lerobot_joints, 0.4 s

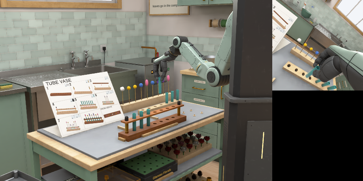R joints -30 18 104 7 -81 -10, 582 341 228, 6 5 -100, 75 66 8, 7, tips 20 42 148, 31 69 150, 8 68 150, -13 49 70. Torso joints 812. Base. Camera -1382 484 592, 98 0 -22, 0 -100 -1
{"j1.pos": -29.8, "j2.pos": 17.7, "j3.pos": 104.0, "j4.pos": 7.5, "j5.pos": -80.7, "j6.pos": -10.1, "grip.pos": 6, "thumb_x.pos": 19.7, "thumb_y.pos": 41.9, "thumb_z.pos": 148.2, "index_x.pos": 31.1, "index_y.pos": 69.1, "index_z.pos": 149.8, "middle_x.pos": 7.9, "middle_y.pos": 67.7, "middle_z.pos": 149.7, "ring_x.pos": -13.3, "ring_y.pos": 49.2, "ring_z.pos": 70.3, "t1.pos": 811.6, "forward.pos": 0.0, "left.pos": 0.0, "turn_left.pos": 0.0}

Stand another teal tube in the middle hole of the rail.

{"j1.pos": -38.0, "j2.pos": 10.0, "j3.pos": 117.5, "j4.pos": 3.7, "j5.pos": -86.7, "j6.pos": -5.0, "grip.pos": 0, "thumb_x.pos": 20.6, "thumb_y.pos": 50.9, "thumb_z.pos": 145.5, "index_x.pos": 30.0, "index_y.pos": 64.0, "index_z.pos": 147.8, "middle_x.pos": 7.8, "middle_y.pos": 61.8, "middle_z.pos": 147.8, "ring_x.pos": -13.3, "ring_y.pos": 51.8, "ring_z.pos": 67.5, "t1.pos": 811.7, "forward.pos": 0.0, "left.pos": 0.0, "turn_left.pos": 0.0}
